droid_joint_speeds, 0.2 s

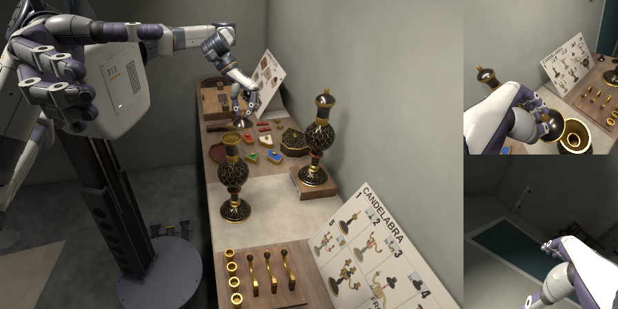R joints 66 69 -16 128 20 -99 136, 492 -452 802, 100 -1 2, -1 -100 0, 96, tips 15 -12 123, 21 106 124, 4 106 125, -13 107 122, -28 104 102. L joints 77 55 -74 136 54 -76 90, 456 104 418, 1 -35 -94, -100 -3 0, 8, tips 15 -32 124, 24 -57 125, 6 -53 125, -10 -43 56, -22 -42 51. Torso joints 885. Base. Camera 665 -672 884, -25 75 -62, 96 28 -5

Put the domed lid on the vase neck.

[0.03, -0.02, -0.02, 0.00, -0.01, -0.02, -0.02, 0.00, 0.000, 0.000, 0.000, 0.000, 0.000, 0.000, 0.000, 0.000, 0.000, 0.000, 0.000, 0.000, 0.000, 0.000, 0.000, 0.06, -0.19, -0.13, 0.14, -0.10, -0.08, 0.20, 1.00, 0.000, 0.000, 0.000, 0.000, 0.000, 0.000, 0.000, 0.000, 0.000, 0.000, 0.000, 0.000, 0.000, 0.000, 0.000, -0.003, 0.000, 0.000, 0.00]
